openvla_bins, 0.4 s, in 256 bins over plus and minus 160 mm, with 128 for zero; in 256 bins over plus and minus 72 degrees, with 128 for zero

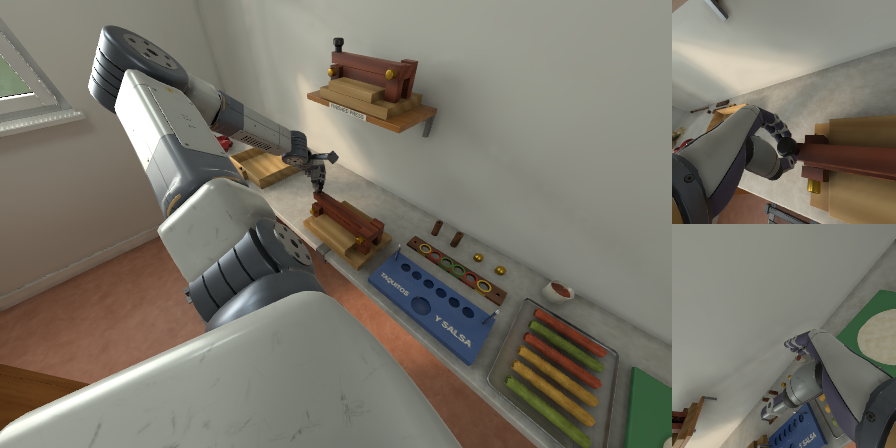R 493 193 183, -21 -64 74, 95 6 31, 96, tips 15 -12 123, 21 106 124, 4 106 125, -13 107 122, -28 104 102. L -64 -139 805, 4 69 73, -24 71 -66, 25, tips 16 -28 124, 24 -68 125, 6 -68 125, -10 -41 57, -22 -41 52. Base. Head 63 46. Camera 633, 0 -69 -72

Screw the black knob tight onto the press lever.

128 128 128 128 128 128 255 128 128 128 128 128 128 128 128 128 128 128 128 128 128 128 128 129 128 128 137 138 27 128 128 128 128 129 129 128 129 128 128 127 127 128 128 128 128 128 128 128 128
